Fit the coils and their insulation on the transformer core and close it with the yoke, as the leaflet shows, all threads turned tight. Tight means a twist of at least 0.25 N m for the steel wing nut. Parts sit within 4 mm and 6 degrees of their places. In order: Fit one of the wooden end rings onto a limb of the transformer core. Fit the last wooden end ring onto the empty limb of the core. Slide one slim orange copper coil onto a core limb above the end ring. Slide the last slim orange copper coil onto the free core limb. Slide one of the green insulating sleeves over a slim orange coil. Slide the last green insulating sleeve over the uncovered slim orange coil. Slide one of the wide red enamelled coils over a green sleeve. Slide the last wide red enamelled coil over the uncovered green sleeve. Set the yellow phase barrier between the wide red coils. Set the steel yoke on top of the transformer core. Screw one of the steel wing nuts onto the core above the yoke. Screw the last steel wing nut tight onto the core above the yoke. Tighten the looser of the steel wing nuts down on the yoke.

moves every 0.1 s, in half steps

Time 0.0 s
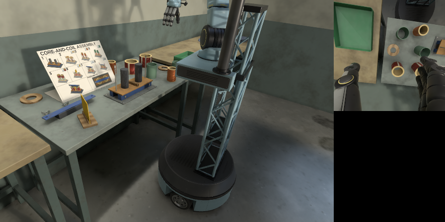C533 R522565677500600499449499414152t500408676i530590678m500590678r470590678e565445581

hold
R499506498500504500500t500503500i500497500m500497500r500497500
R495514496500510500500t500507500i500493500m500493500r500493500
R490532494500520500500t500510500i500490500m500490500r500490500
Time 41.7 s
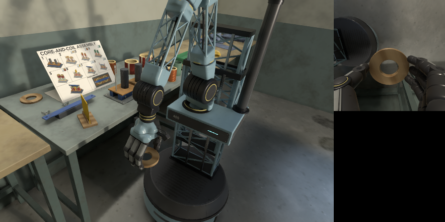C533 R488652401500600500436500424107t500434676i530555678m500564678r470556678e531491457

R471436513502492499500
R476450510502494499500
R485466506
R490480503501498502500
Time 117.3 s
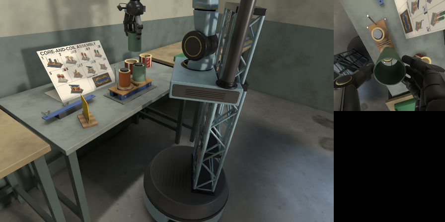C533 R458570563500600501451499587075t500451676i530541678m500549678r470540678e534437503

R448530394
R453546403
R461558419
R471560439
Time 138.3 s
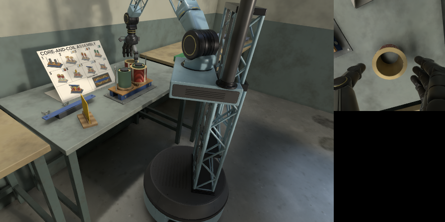C533 R446631638500600500449500586128t500423676i530575678m500575678r470574678e496478572

R498540501
R498544501
R500546500
R500538500
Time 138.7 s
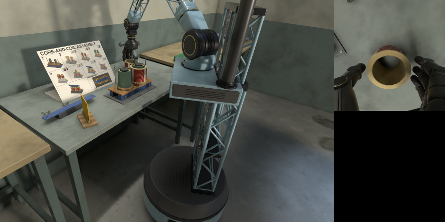C533 R445640638500600500449500586128t500423676i530575678m500575678r470574678e493483576

R499530498
R500518500
R500510500
R500504500
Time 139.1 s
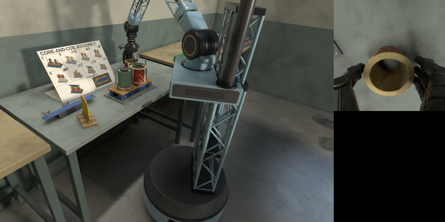C533 R445644638500600500449500586128t500423676i530575678m500575678r470574678e492486577

hold
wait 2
Rt500504500i500497500m500496500r500496500
Rt500507500i500493500m500492500r500493500
Rt500510500i500490500m500489500r500490500
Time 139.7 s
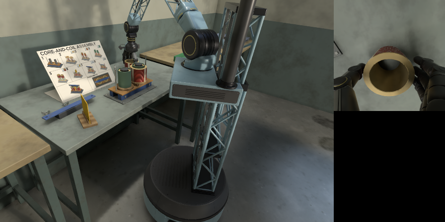C533 R445644638500600500449500586119t500427676i530570678m500570678r470570678e491486577

Rt500510500i500489500m500489500r500489500
Rt500508500i500488500m500489500r500489500
Rt500501500i500488500m500499500r500489500
Rt500502502i500498501m500495501r500498501
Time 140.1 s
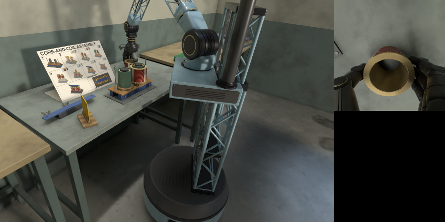C533 R445644638500600500449500586109t500432676i530557678m500564678r470557678e491486577

Rt500512502i500497501m500490501r500497501
Rt500521501i500495500m500486500r500494500
Ri500493500m500487501r500492500
R500496500t500525499i500489499m500480500r500487499
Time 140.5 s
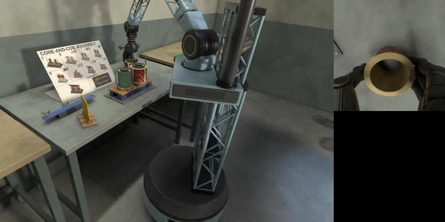C533 R445644638500600500448500586106t500434677i530556679m500564678r470557679e492486577

R500490500i500488499m500478500r500487499
R499470498
R500444491i500489499e518464477
R500414478503500501500t500525499m500480499e527442461
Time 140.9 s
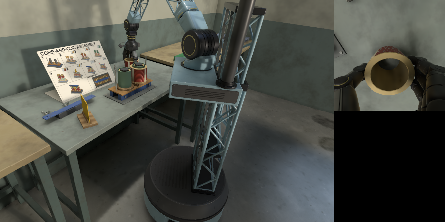C533 R445640637500600500449500586105t500434676i530555678m500563678r470556678e493483575

R501382462503498501500
R500376444
R501386428500496500500
R503402413500496500500
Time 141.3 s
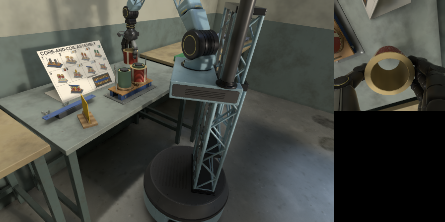C533 R445616624499600502447498585105t500435676i530555678m500563678r470556678e500467561

R503410404500496500500
R504420394500496500500
R504428390500496500500
R502436386500496500500
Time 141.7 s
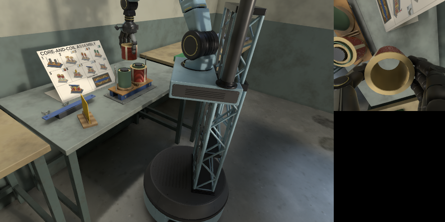C533 R446601602498600503444496583105t500435676i530555678m500563678r470556678e506453542

R502442385
R502448380500496500500
R503452379
R504458377498496501500
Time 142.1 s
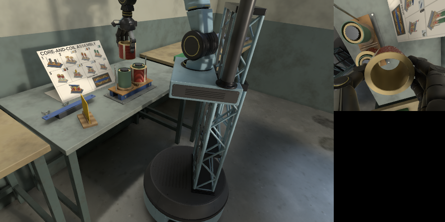C533 R446592577498600504442495582105t500435676i530555678m500563678r470556678e514444524

R502464377498496501500
R502474380500496500500
R502484380500496500500
R503498393
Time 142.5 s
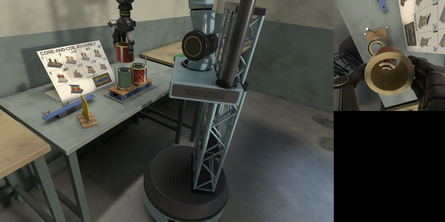C533 R446590551497600505440494580105t500435676i530555678m500563678r470556678e522440510

R503508413498498501500
R502514443498498501500
R501510470
R499504489
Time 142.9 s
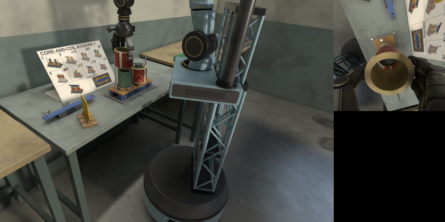C533 R446594541497600505440494579105t500435676i530555678m500563678r470556678e522439507

R500498496
hold
hold
hold
hold
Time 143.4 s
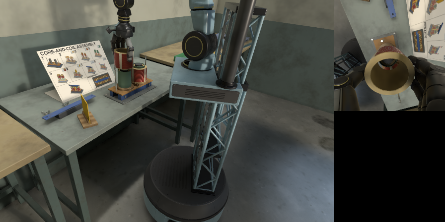C533 R446595540496600504440495579105t500435676i530555678m500563678r470556678e522440507

R500492500
R502494499
R503502501499500498500
R504510500
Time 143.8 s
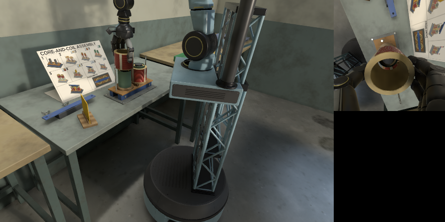C533 R447597540497600504440495580105t500435676i530555678m500563678r470556678e520440508

R502520499
R502526499
R502536499e468514530
R500544500e461518533
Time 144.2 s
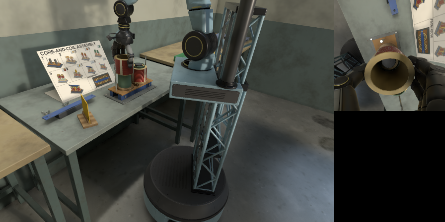C533 R447606540498600504440496580105t500435676i530555678m500563678r470556678e514442513

R500552500498500501500e451524532
R501556497e447528527
R504554498e447528525
R503548501e453528522
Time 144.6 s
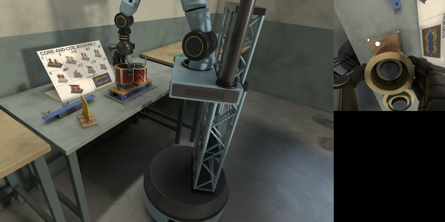C533 R447620540498600503439497579105t500435676i530555678m500563678r470556678e502447520

R503534501e464524514
R503522501e475518508
R503510501e487512505
R504502503e494508501
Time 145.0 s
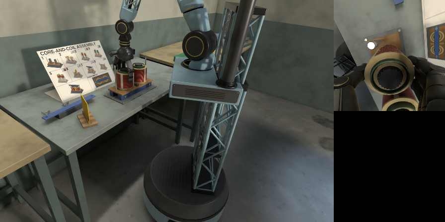C533 R447627540497600503439496579105t500435676i530555678m500563678r470556678e495451523

R503496501e500506500
R504494503e502504499
Re500502500
hold
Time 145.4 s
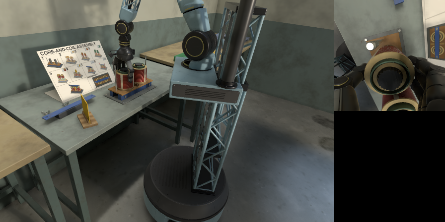C533 R447627540497600503439496579105t500434676i530555678m500563678r470556678e494451524

hold
R504502503t500513500i500495500m500490500r500494500
R504500503t500500501i500499500m500499500r500500501
Rt500499500i500501500m500501500r500501500
R503498501r500501500
Rt500501500i500501500m500501500r500501500
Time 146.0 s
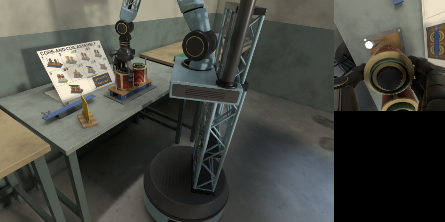C533 R447627541497600503439496579109t500432676i530556678m500564678r470557678e494451523

Rt500499500i500501500m500501500r500502500
Rt500496500i500506500m500505500r500505500
Rt500493500i500514500m500510500r500511500
Rt500492500i500516500m500511500r500514500
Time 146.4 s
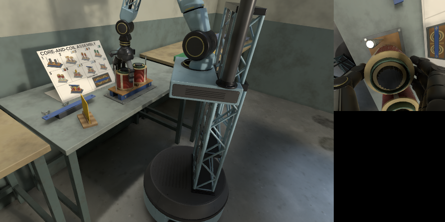C533 R447627541497600503439496579120t500428676i530565679m500571678r470564679e494451523

Rr500512500
Rm500503500
Rt500499500m500499500r500503499
R500498500t500501500i500499500m500498500r500500499
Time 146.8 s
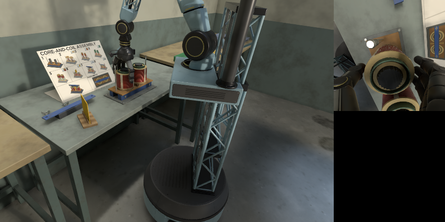C533 R447627540497600503439496579129t500424676i530573678m500576678r470573679e494451523

R500490500t500499500i500501500m500499500r500501500
R502478499
R502458499r500502500
R502440499
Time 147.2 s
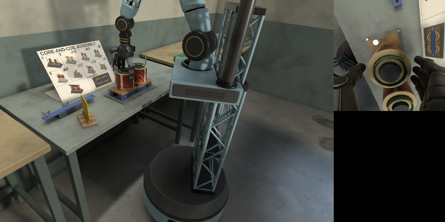C533 R447620540497600503439496579129t500423676i530574678m500575678r470574678e499449521

R500424500
R500416500
R495418491
R491426478
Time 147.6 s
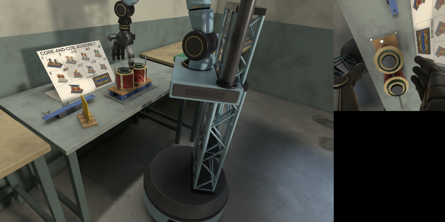C533 R447603539497600503439496579129t500423676i530574678m500575678r470575678e514442513

R482444455
R473464433499502498500
R462484409
R455498395499502498500
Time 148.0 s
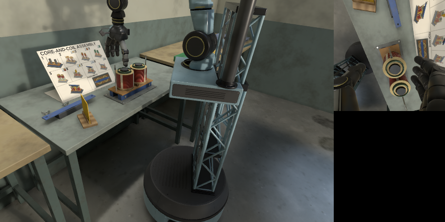C533 R440596523498600503440496580129t500423676i530574678m500575678r470575678e518440506

R454508389497504499500
R454512389497504499500
R454516389497502499500e453514492
R454516389497502499500
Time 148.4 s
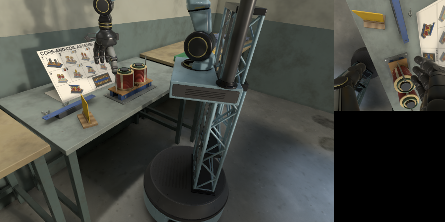C533 R430599499499600503442497582129t500423676i530574678m500575678r470575678e510442503

R452518390497504499500
R454522389496504500500
R455526390
R457528394498502501500
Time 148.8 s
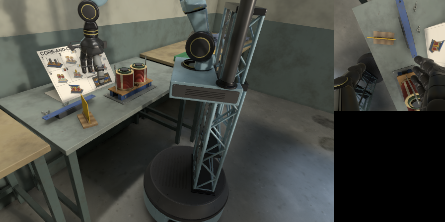C533 R420604476500600502444498583129t500423676i530574678m500575678r470575678e496447498

R459536398498504501500
R460546404497504499500
R468550424
R476548445498502501500
